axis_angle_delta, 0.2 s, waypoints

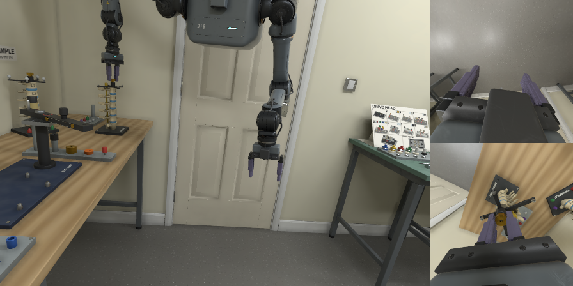R 64 -536 1098, 0 0 -100, 86 -52 0, 25. L 273 301 841, 0 11 -99, -5 -99 -11, 94. Base. Camera 1177 339 1213, -92 -25 -29, -29 95 11

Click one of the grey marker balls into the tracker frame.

right position: 0.0 0.0 0.1; rotation: 0.00 0.00 -1.00 27.7; gripper: 0.0
left position: -0.1 0.0 0.0; rotation: -0.64 0.00 0.77 0.8
base: 0.0 0.0 0.0
